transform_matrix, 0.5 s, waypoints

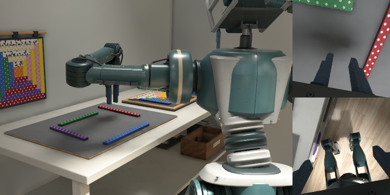R 349 -47 312, 0 0 -100, 0 -100 0, 110. L 323 454 84, 1 1 -100, 79 -61 0, 30. Base. Camera -1075 347 419, 97 -2 -22, -2 -100 1
right matrix: 1.000 -0.001 -0.001 0.349 -0.001 -1.000 0.001 -0.047 -0.001 -0.001 -1.000 0.312; gripper: 0.110
left matrix: 0.611 0.791 0.007 0.323 0.791 -0.611 0.008 0.454 0.011 0.001 -1.000 0.084; gripper: 0.030
base: 0.000 0.000 0.000

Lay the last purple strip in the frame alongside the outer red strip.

right matrix: 1.000 -0.001 0.000 0.349 -0.001 -1.000 0.000 -0.047 0.000 0.000 -1.000 0.312
left matrix: 0.650 0.760 0.005 0.162 0.760 -0.650 0.007 0.563 0.008 0.000 -1.000 0.084
